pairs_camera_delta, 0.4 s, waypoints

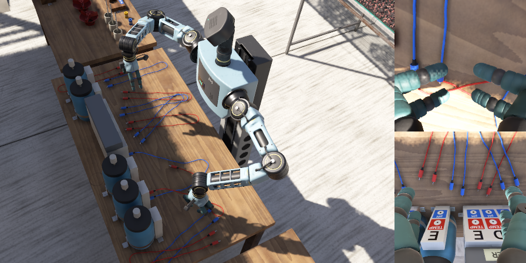R -323 -264 1906, -4 60 80, 44 73 -52, 112, tips 19 -66 131, 19 66 131, -19 66 131, -19 -66 131. L 1 336 1704, -5 59 80, -77 -54 35, 26, tips 19 21 110, 19 -21 109, -19 -21 109, -19 22 109. Base. Camera 1626, 5 -60 -80

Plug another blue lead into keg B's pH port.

R: position x=+0 y=+0 z=+0 thumb thumb_x=+0 thumb_y=+0 thumb_z=+0 index index_x=+0 index_y=+0 index_z=+0 middle middle_x=+0 middle_y=+0 middle_z=+0 ring ring_x=+0 ring_y=+0 ring_z=+0 | L: position x=+30 y=+29 z=+15 rotation rx=-0.8 ry=+6.0 rz=+8.2 grip=-1 thumb thumb_x=+0 thumb_y=+0 thumb_z=+0 index index_x=+0 index_y=+0 index_z=+0 middle middle_x=+0 middle_y=+0 middle_z=+0 ring ring_x=+0 ring_y=+0 ring_z=+0 | base forward=+0 left=+0 turn_left=+0.0
